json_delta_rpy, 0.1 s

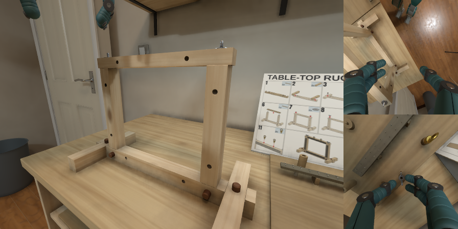R 383 -719 54, 5 1 -100, 97 26 6, 18, tips 0 -18 146, 12 17 147, -12 17 146. L 466 152 357, 0 1 -100, -41 91 1, 73, tips 0 50 146, 12 -40 147, -12 -41 147. Base. Head 0 15. Camera 201 0 267, 96 0 -27, 0 -100 0

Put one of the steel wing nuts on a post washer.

{"right": {"grip": 0.15}, "left": {"grip": 0.43, "thumb": {"thumb_x": 0.0, "thumb_y": -2.4, "thumb_z": 0.0}, "index": {"index_x": 0.0, "index_y": 3.7, "index_z": 0.0}, "middle": {"middle_x": 0.0, "middle_y": 3.2, "middle_z": 0.0}}}
